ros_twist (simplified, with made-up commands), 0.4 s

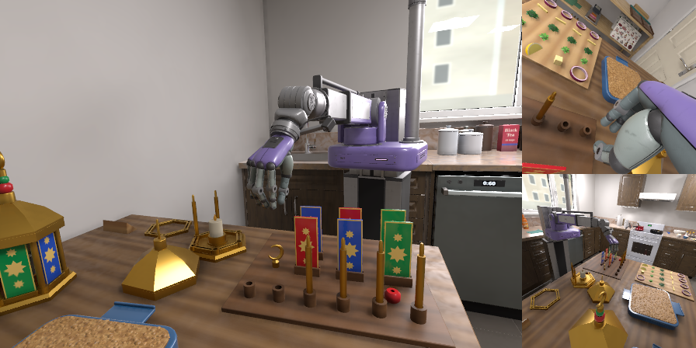R 788 84 1040, 1 -1 -100, 100 0 1, 21, tips 15 29 122, 21 65 123, 4 66 123, -12 66 120, -27 68 108. Base. Camera 1231 412 1200, -76 -62 -19, -62 78 -6

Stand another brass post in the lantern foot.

twist: {linear: {x: 0.061, y: 0.179, z: -0.032}, angular: {x: 0.01, y: 0.04, z: 0.24}}
gripper: {position: 0.021}
thumb: {thumb_x: 0.000, thumb_y: 0.000, thumb_z: 0.000}
index: {index_x: 0.000, index_y: 0.000, index_z: 0.000}
middle: {middle_x: 0.000, middle_y: 0.000, middle_z: 0.000}
ring: {ring_x: 0.000, ring_y: 0.000, ring_z: 0.000}
little: {little_x: 0.000, little_y: 0.000, little_z: 0.000}
cmd_vel: {linear: {x: 0.000, y: 0.000}, angular: {z: 0.000}}
